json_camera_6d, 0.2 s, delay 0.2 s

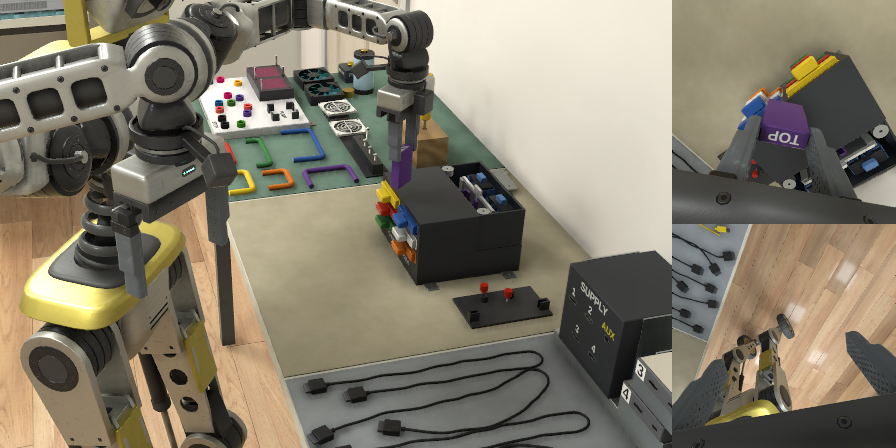R -161 34 967, -1 86 51, -57 41 -71, 110. L 116 -130 1633, -2 86 50, 57 -40 71, 42. Base. Camera 931, 1 -86 -50
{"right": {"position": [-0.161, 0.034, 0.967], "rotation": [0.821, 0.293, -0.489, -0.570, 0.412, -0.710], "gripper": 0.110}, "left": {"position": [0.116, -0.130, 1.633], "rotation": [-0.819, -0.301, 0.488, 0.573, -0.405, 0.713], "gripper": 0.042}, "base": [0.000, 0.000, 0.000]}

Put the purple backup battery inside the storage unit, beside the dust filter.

{"right": {"position": [-0.161, 0.034, 0.967], "rotation": [0.821, 0.294, -0.489, -0.570, 0.413, -0.710], "gripper": 0.110}, "left": {"position": [0.203, -0.141, 1.656], "rotation": [-1.000, -0.001, -0.019, -0.016, -0.506, 0.862], "gripper": 0.035}, "base": [0.000, 0.000, 0.000]}
